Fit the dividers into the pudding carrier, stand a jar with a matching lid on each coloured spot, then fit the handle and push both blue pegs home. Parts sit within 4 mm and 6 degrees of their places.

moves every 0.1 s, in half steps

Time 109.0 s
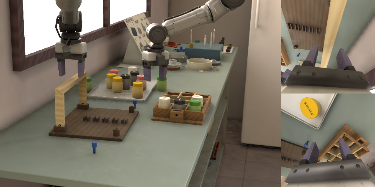C516 R516612705500600500587500550059e591531715 L445595640500600500402500518055e457508569

R426496573
R431498568
R444504554
R460512537
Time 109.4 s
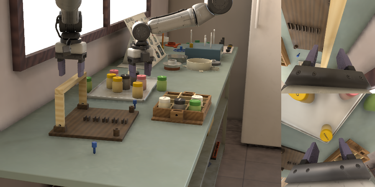C516 R502613718500600501587500550059e580537722 L444595640500600500402500518055e457508569

R480520520
R494522508
R501514502
hold
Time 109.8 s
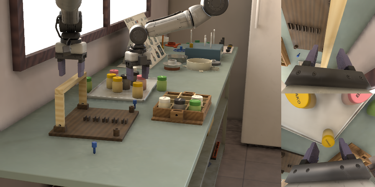C516 R501616719500600501587500550059e576538723 L445595640500600500402500518055e457508569

hold
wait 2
R500506500
R500514500
R498524499
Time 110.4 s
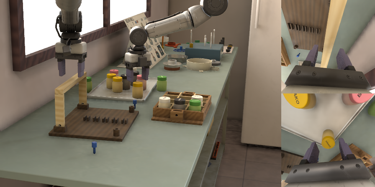C516 R501618719500600501587500550059e575538723 L445595640500600500402500518055e457508569

R499530498
R500526500
R500518500
R498508501498500501500
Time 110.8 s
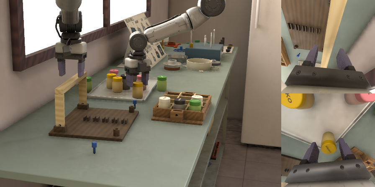C516 R501623719500600500587500550059e573539723 L445595640500600500402500518055e457508569

R500502500
hold
R502500499500500500475
hold
hold
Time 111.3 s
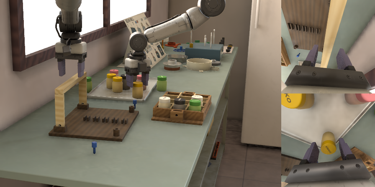C516 R501623719500600500587500550059e573539724 L445595640500600500402500518055e457508569

hold
hold
hold
hold
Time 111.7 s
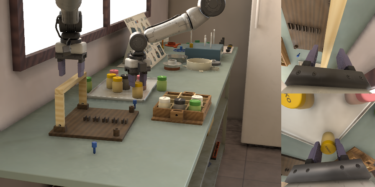C516 R501623719500600500587500550040e573539724 L445595640500600500402500518055e457508569

hold
R500498500
R500490500
R500478500500500500490
R500460500e516496504
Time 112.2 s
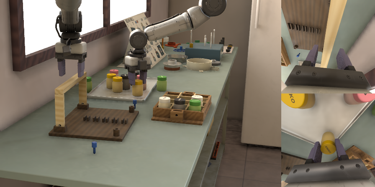C516 R501620719500600500587500550040e574539723 L445595640500600500402500518055e457508569

R501446498
R514450484
R526462466
R543478445
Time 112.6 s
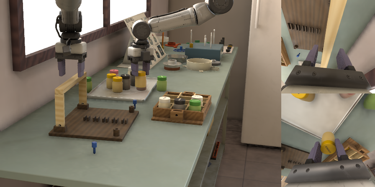C516 R505610715500600500587500550040e580536722 L445595640500600500402500518055e457508569

R556488431
R564492423
R566492421e549468464
R566492421e545468467
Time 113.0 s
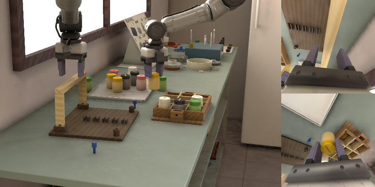C516 R517608700500600500587500550040e591530713 L445595640500600500402500518055e457508569

R566494421e542466464
R565494419e540464463
R566492421e536462464
R563492423e532462465
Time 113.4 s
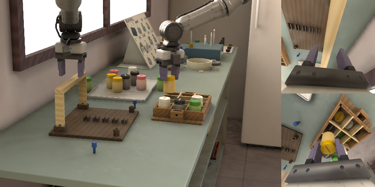C516 R533607681500600500587500550040e600522706 L445595640500600500402500518055e457508569

R560494428e527466468
R545502445e517478477
R535512460
R517518479
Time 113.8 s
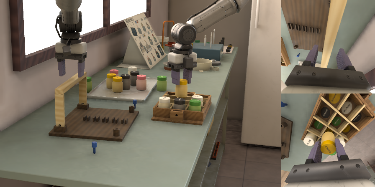C516 R542608670500600500587500550040e604517701 L445595640500600500402500518055e457508569

R506520492
hold
R500504500
hold
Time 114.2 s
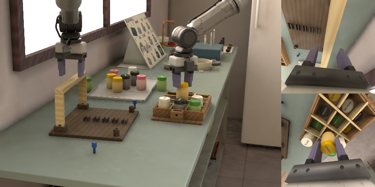C516 R542610670500600500587500550040e603518700 L445595640500600500402500518055e457508569

R500500500
hold
R501508502
R500518500
R498530501
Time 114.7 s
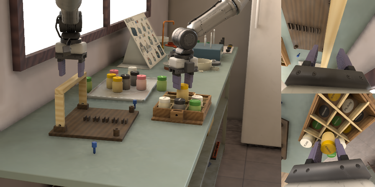C516 R542612670500600500587500550040e602518700 L445595640500600500402500518055e457508569

R500538500
R500538500
R500530500
R500520500
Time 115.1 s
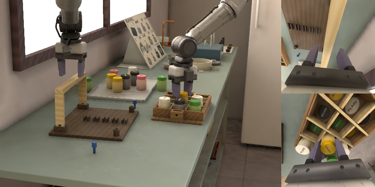C516 R542620670500600500587500550040e597522700 L445595640500600500402500518055e457508569

R502514499
hold
hold
hold
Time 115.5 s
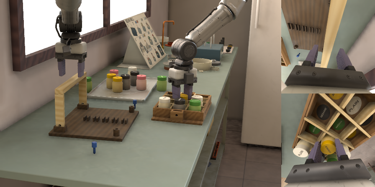C516 R542622670500600500587500550040e596522700 L445595640500600500402500518055e457508569

R500500500500500500510
hold
hold
hold
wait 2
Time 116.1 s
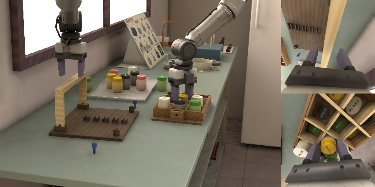C516 R542622670500600500587500550050e596522700 L445595640500600500402500518055e457508569

R500496500
R500486500
R500474506500500500509
R498462515e523490510
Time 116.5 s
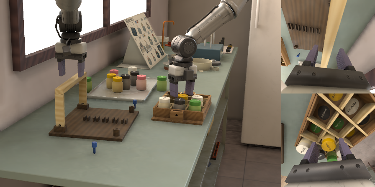C516 R542618671500600500587500550059e598521700 L445595640500600500402500518055e457508569

R495464536e525494522
R490480563e518502537
R485492585e513510550
R480498598e510516560
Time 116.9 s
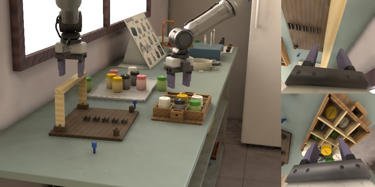C516 R539614685500600500587500550059e602521708 L445595640500600500402500518055e457508569

R482498604e506516562
R482498604e505514565
R482498604e501514566
R480500605e497514567
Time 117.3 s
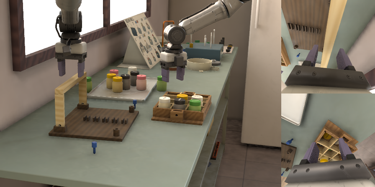C516 R536613705500600500587500550059e603524722 L445595640500600500402500518055e457508569

R482498604
R482498604
R482498604
R480498605
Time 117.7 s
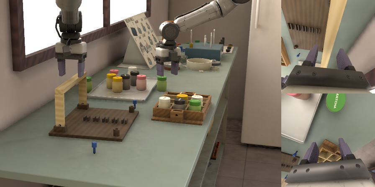C516 R531613730500600500587500550059e602526736 L445595640500600500402500518055e457508569

R481498602
R484500595
R486504580
R489510561
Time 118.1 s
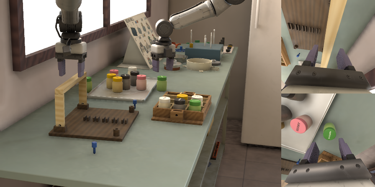C516 R527613749500600500587501550059e599527749 L445595640500600500402500518055e457508569

R493518537
R498522517
R499518504e491504506
hold
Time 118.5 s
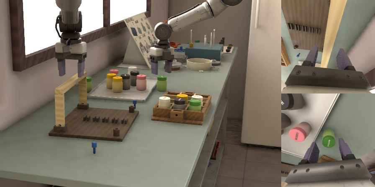C516 R527617753500600500587500550059e597528752 L445595640500600500402500518055e457508569

hold
hold
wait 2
R499506498
R501514498
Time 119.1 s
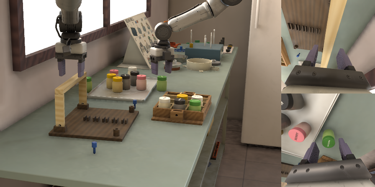C516 R527618753500600500587500550059e596528752 L445595640500600500402500518055e457508569

R501522498
R501528498
R499526498
R500518500
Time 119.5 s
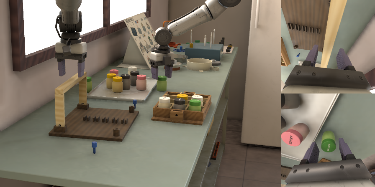C516 R527623752500600500587500550059e594530751 L445595640500600500402500518055e457508569

R500508500
R500502500
hold
R500500500502500499475
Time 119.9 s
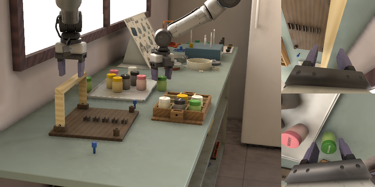C516 R527624752500600500587500550059e594530750 L445595640500600500402500518055e457508569

hold
hold
hold
hold
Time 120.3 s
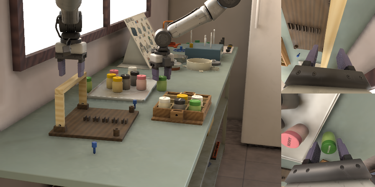C516 R527624752500600501587500550045e594530750 L445595640500600500402500518055e457508569

hold
hold
hold
R500498500
R500490500500500500490
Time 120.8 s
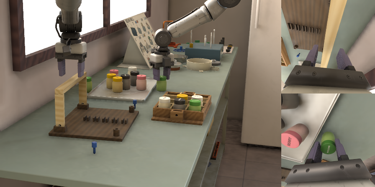C516 R527624752500600501587500550040e594530750 L445595640500600500402500518055e457508569

R500478500
R500460500
R501444496
R500448477
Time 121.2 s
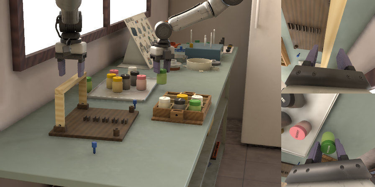C516 R527614751500600501587500550040e597528751 L445595640500600500402500518055e457508569

R500464454
R499480426
R500488407e505504449
R502492398
